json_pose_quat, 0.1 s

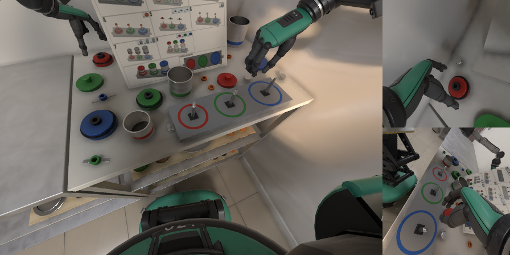R 489 -270 111, 0 0 -100, -10 99 0, 24, tips 15 28 124, 24 66 125, 7 66 125, -10 40 66, -21 39 60. L 753 279 67, 2 0 -100, -93 37 -2, 96, tips 15 11 123, 24 -102 126, 7 -102 125, -10 -40 66, -21 -39 59. Base. Camera 183 -11 351, 48 -10 -87, -14 -99 4
{"right": {"position": [0.489, -0.270, 0.111], "rotation": [0.000, -0.050, 0.999, 0.002], "gripper": 0.024, "thumb": [0.015, 0.028, 0.124], "index": [0.024, 0.066, 0.125], "middle": [0.007, 0.066, 0.125], "ring": [-0.010, 0.040, 0.066], "little": [-0.021, 0.039, 0.060]}, "left": {"position": [0.753, 0.279, 0.067], "rotation": [0.006, -0.563, 0.827, -0.005], "gripper": 0.096, "thumb": [0.015, 0.011, 0.123], "index": [0.024, -0.102, 0.126], "middle": [0.007, -0.102, 0.125], "ring": [-0.010, -0.040, 0.066], "little": [-0.021, -0.039, 0.059]}, "base": [0.000, 0.000, 0.000]}

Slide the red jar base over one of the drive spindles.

{"right": {"position": [0.488, -0.270, 0.111]}, "left": {"position": [0.753, 0.279, 0.066], "rotation": [0.006, -0.568, 0.823, -0.005], "gripper": 0.077, "thumb": [0.015, -0.002, 0.124], "index": [0.024, -0.092, 0.125], "middle": [0.006, -0.090, 0.125]}}
